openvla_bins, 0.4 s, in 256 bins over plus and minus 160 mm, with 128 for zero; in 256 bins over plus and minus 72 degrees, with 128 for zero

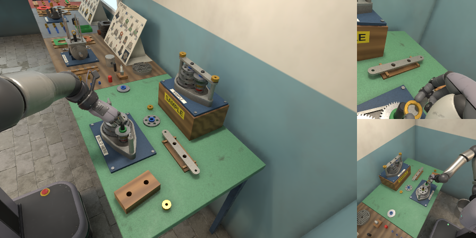R -210 6 705, 10 41 91, 84 45 -30, 11, tips 14 22 91, 15 55 91, 5 37 56, -9 35 50. Base. Camera 636, 10 -74 -67

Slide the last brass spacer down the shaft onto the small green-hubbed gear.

131 135 139 128 126 130 27 128 128 128 128 128 128 128 128 128 128 128 128 128 128 128
